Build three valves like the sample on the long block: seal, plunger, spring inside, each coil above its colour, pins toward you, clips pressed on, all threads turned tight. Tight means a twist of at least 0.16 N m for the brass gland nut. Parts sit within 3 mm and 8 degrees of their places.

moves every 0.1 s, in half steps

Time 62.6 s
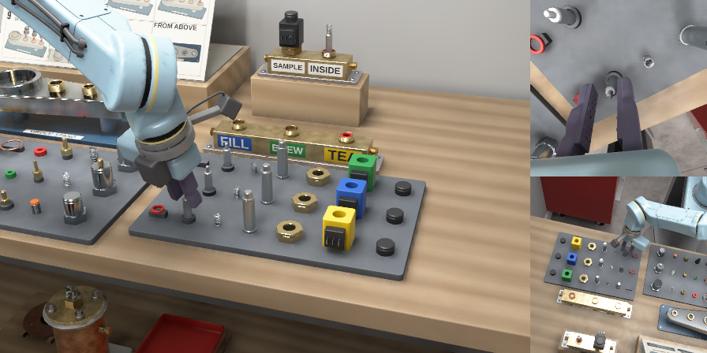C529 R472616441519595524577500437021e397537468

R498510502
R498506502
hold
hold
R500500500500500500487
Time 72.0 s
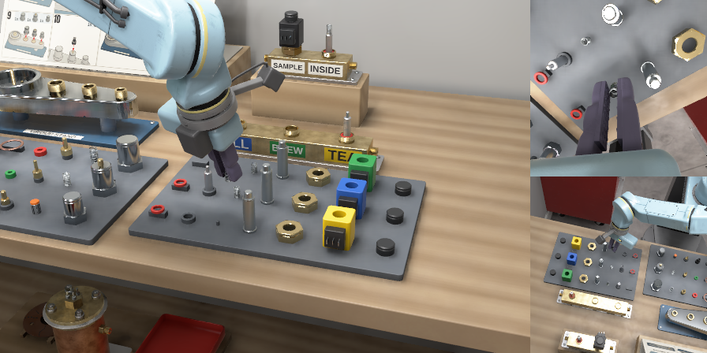C529 R487607444520595524575501434009e404534464

R571470571500496500500e528524497
R575478576500496500500e539530492
R575480576500494500500e546530486
R575482576500494500500e552532481
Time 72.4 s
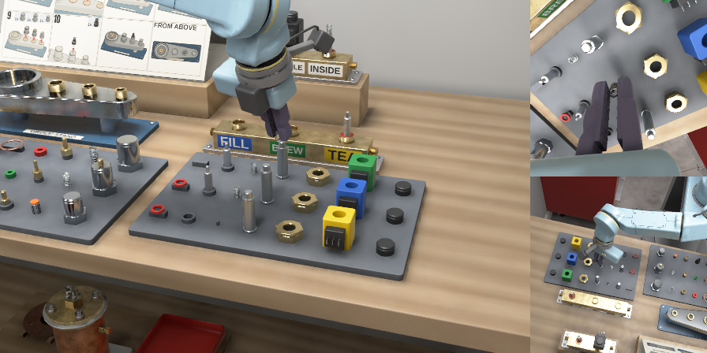C529 R503601460519595524577500436009e412540462

R573482574500494500500e557532476
R569484569e561534470
R562488561502496498500e562536468
R553498554502496498500
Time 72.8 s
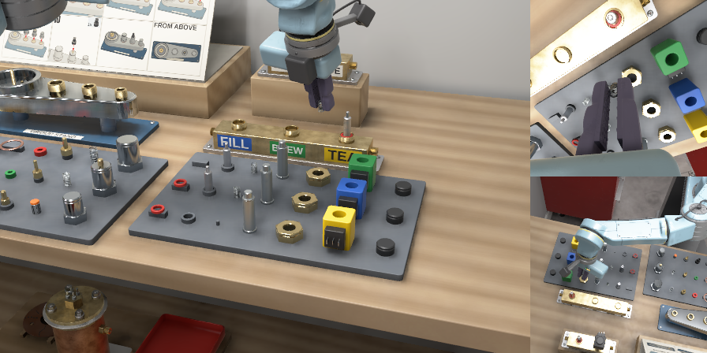C529 R516598473518595524579500438009e425548455

R547504549
R540508538502498500500
R528512525
R515508514
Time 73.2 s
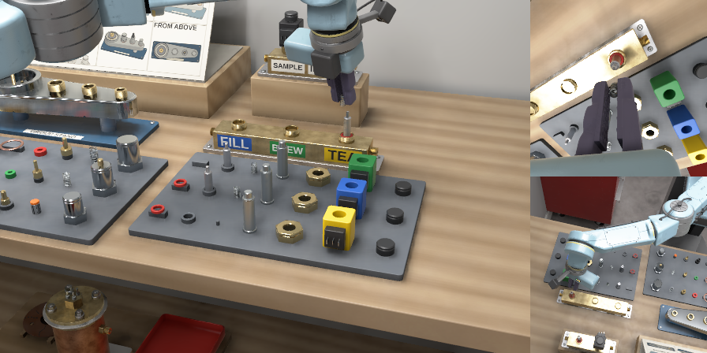C529 R525600481518595524580501440009e437555447

R505504507
hold
hold
R504506504
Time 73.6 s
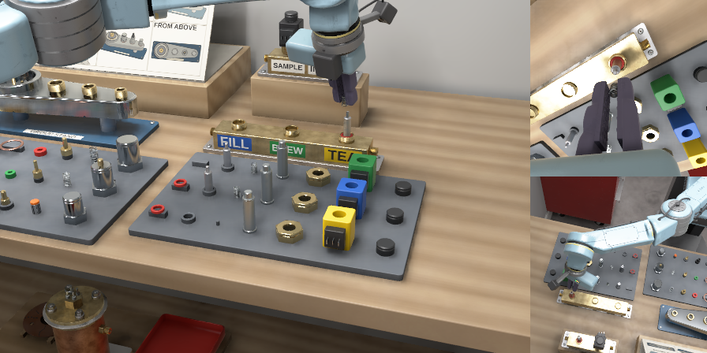C529 R525600482518595525580501440009e438555446

R505510509500500498500
R507512507
R505508507
R504508504
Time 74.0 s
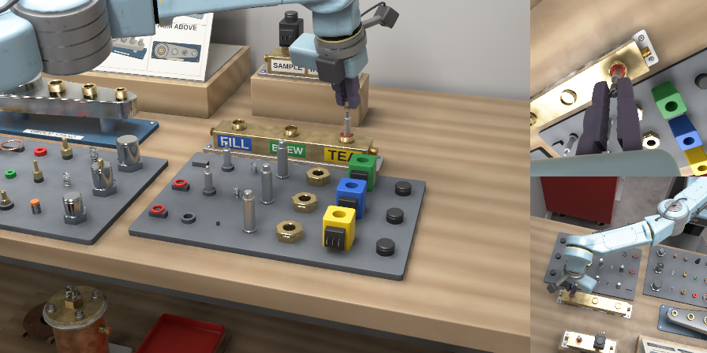C529 R526603483519595525580500440009e440558444

R502506502
R500506502
R500508500
R500510500
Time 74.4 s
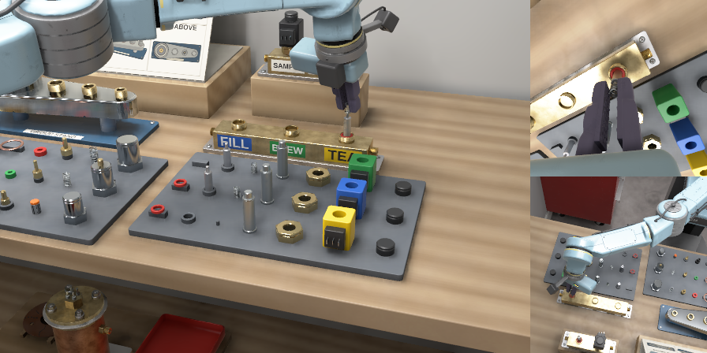C529 R526604484519595525580500440009e440558444

R500510500
R500508500
R500504500
R500502500
hold
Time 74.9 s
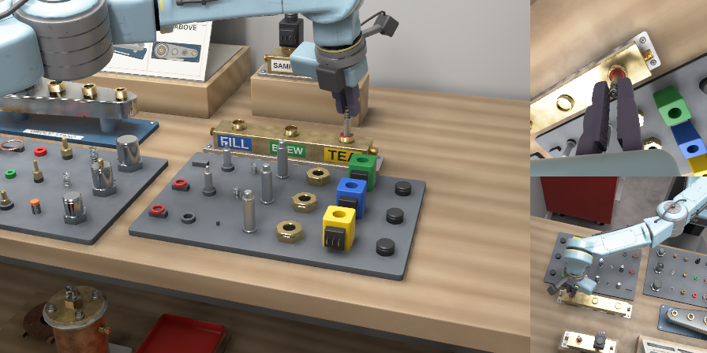C529 R526606484519595525580500440009e440559444

hold
R500500500500500500508
hold
hold
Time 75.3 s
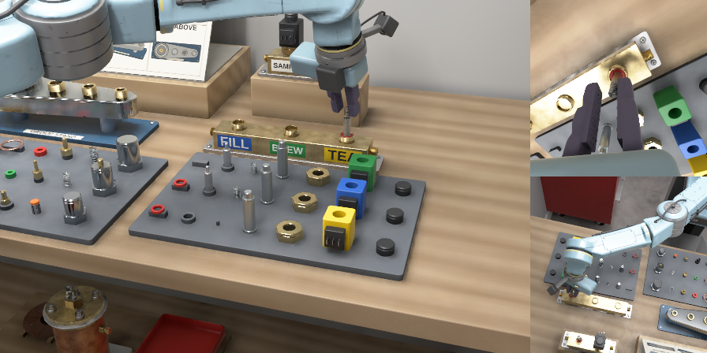C529 R526606484519595525580500440017e440559444

hold
R500500498
R497496488
R490490477500500500509
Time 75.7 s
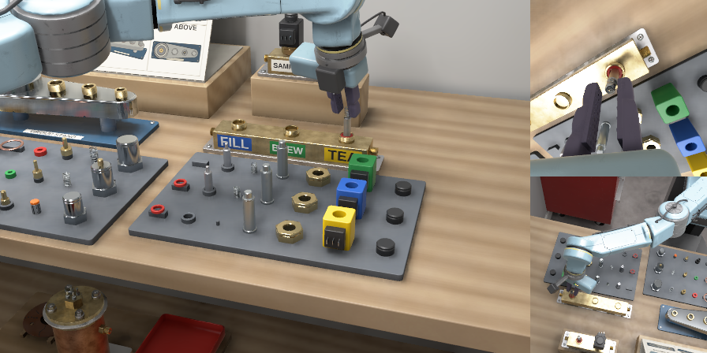C529 R526605482519595525580500440017e439558445

R478490464
R469496453
R461500444e450470539
R456502435e448472535
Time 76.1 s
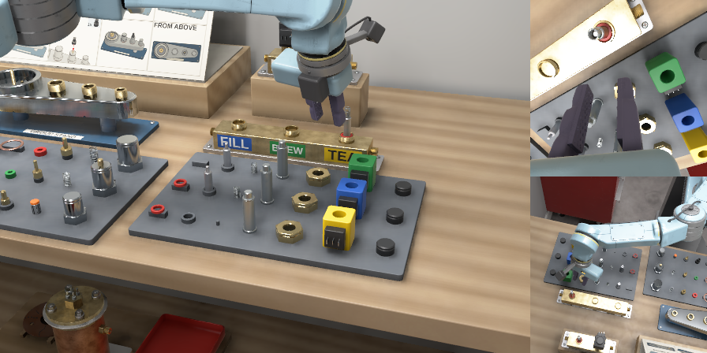C529 R519604471519595525580500440026e429552453

R447502424
R444504418
R444506416
R444506416498502502500
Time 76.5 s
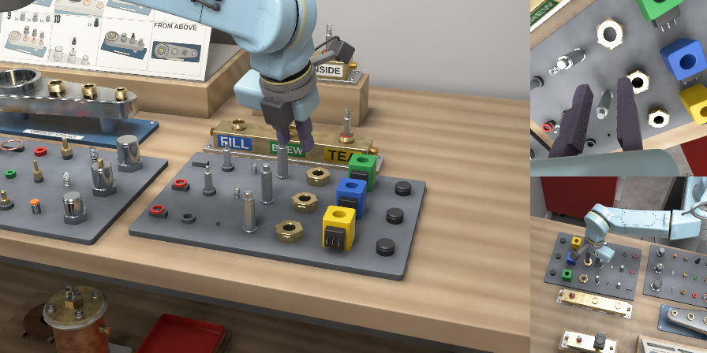C529 R506605454519595525580500440026e419542458

R442504416e474464503
R446504418e480468500
R449506425e486470495
R462504440
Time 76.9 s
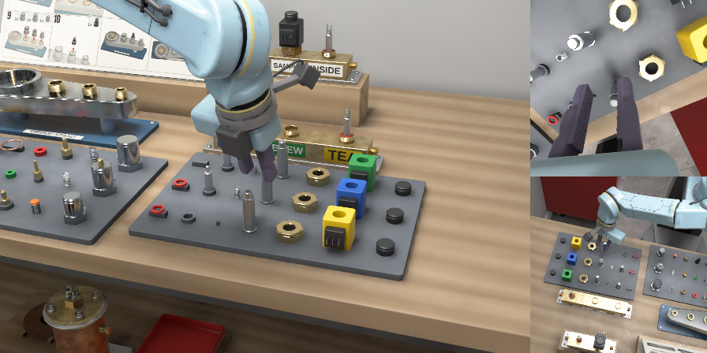C529 R496606439519595525579500439026e415535458

R476502463
R490500483
hold
hold
hold
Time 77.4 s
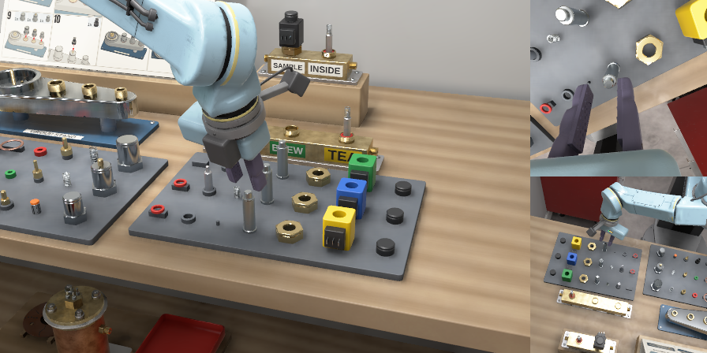C529 R492607434519595525579500439026e414532457

hold
R500514500
R500528502
R500532502
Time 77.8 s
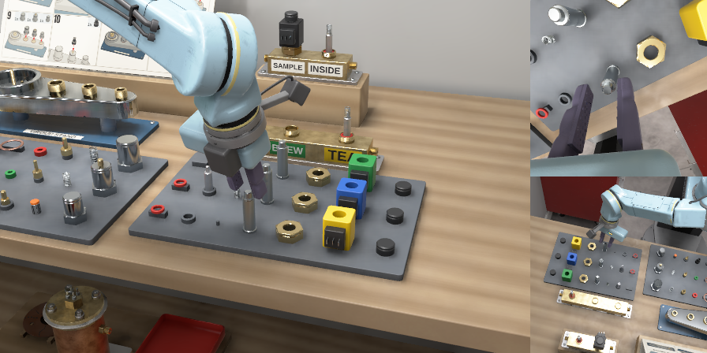C529 R492610434518595525579500439026e415534457

R498530502
R498522500
R498518500
R498510502
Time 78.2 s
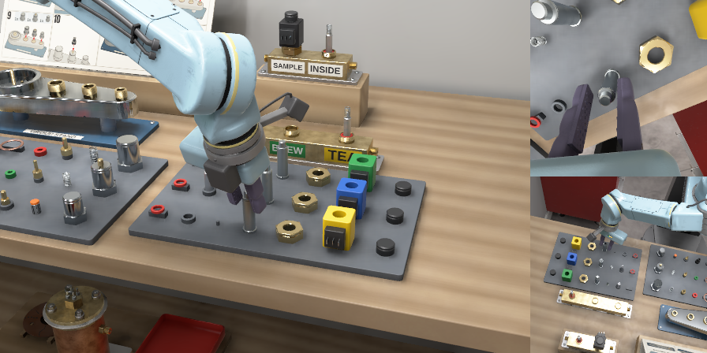C529 R492615434519595525579500439026e415537458

R498506502
R498502502
hold
R500500502500500500484
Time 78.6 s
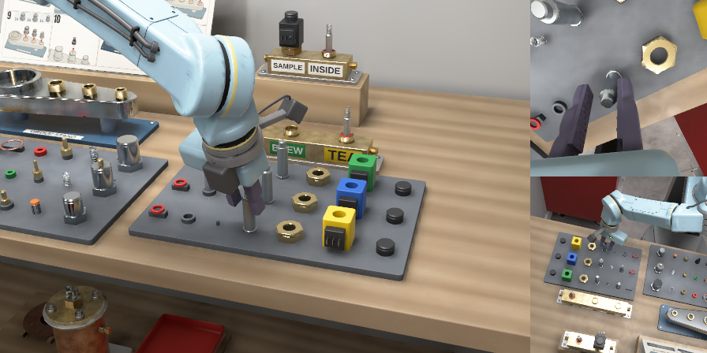C529 R492616435519595525579500439026e415538459

hold
hold
hold
R500500500500500500494
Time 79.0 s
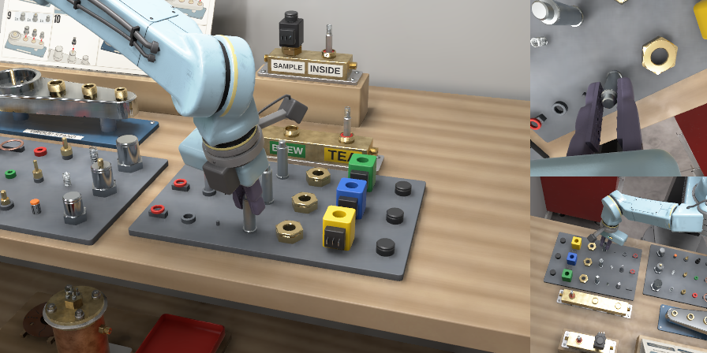C529 R492616435519595525579500439014e415538459

R500500500500500500494
hold
hold
R500488500
R500474500
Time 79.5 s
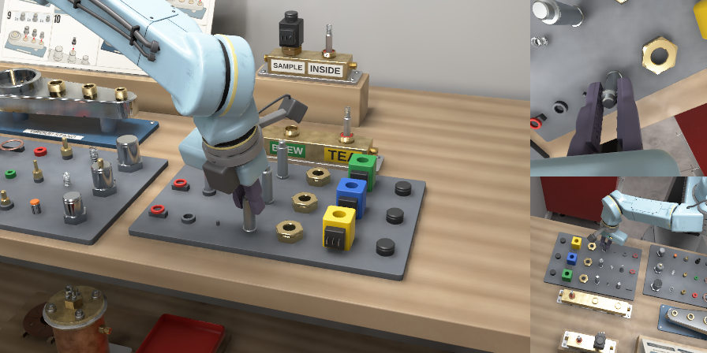C529 R492615435519595525579500439014e415537459

R507454509500502500500
R516442524e490480497
R532442545500504500500e494494501
R544454565500504500500e504508502
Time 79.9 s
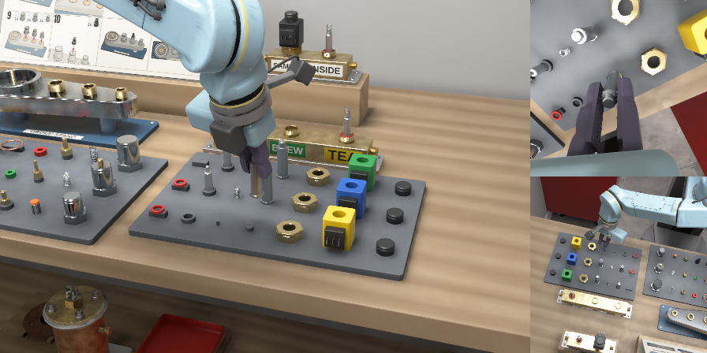C529 R495603440519595524578500438014e413533458

R553466576500506500500e512520503
R554468580502506500500e520528500
R556470580500506500500
R556470578500508498500
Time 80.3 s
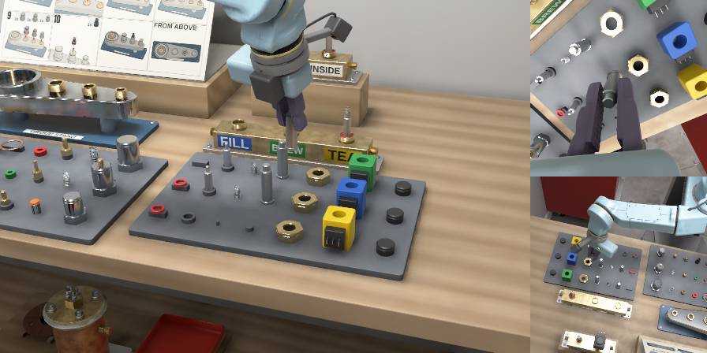C529 R507596457519595523575501434014e417539458

R554472578502508498500
R554472578502506498500
R551484571500504498500
R546496565502504500500
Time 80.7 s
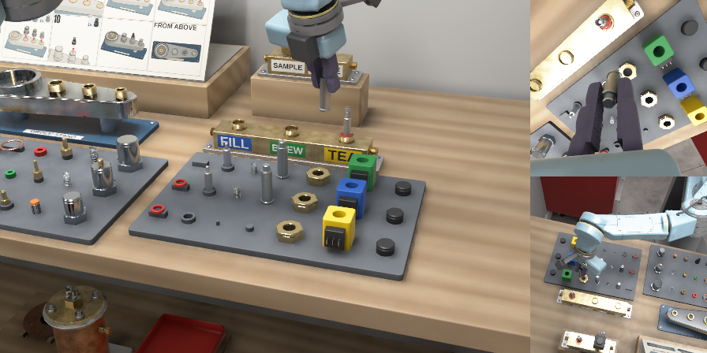C529 R519591473521595522572500430014e427545453

R535506548
R523510528
R511506515500500498500
hold
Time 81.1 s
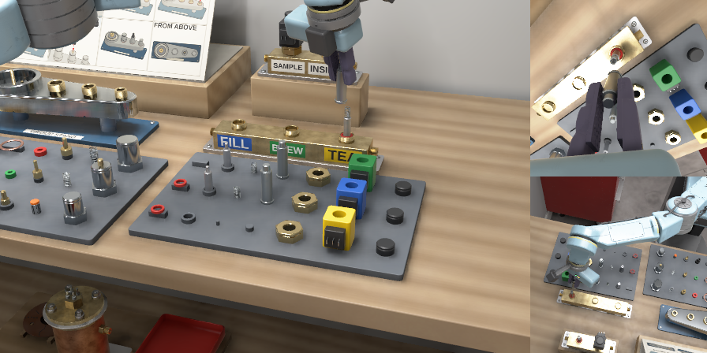C529 R524592481521595522571500430014e435551447

hold
hold
hold
R506504505
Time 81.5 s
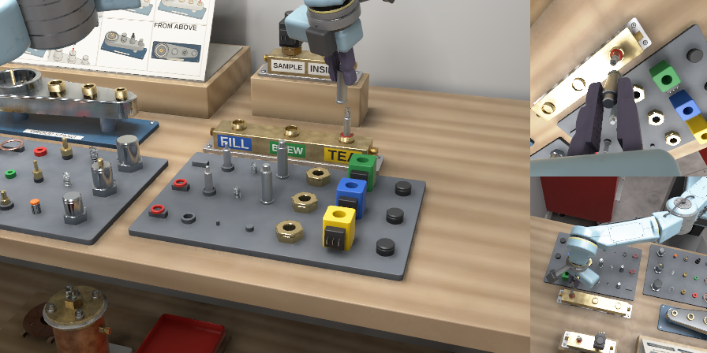C529 R524592481521595522571500429014e435551447

R511508509500500498500
R511512511
R507508509
R506508505
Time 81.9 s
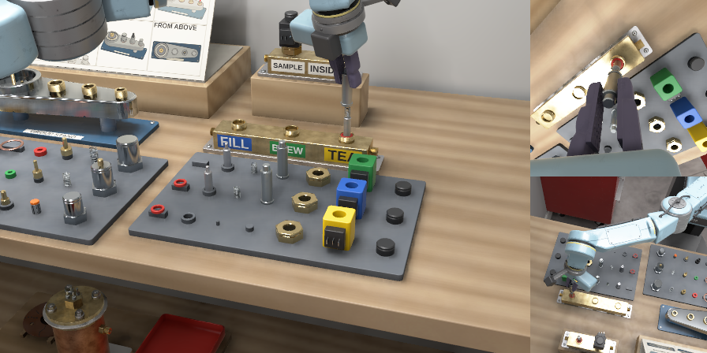C529 R527594483522595522571500429014e439553444

R504508502
R502508502
R500510500
R500514500
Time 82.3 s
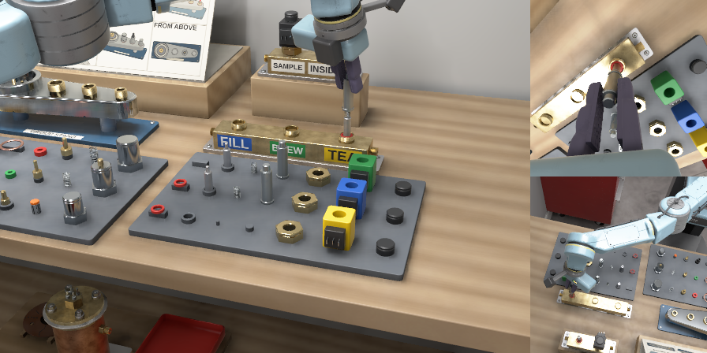C529 R527597483522595522571500429014e439555444

R500516500
R500518500
R500518500
R500522500
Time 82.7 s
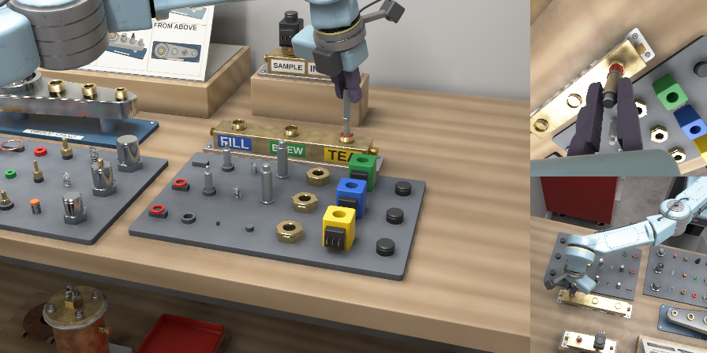C529 R527600483522595522571500429014e439556445

R500526500
R500524502
R500518502
R500512500
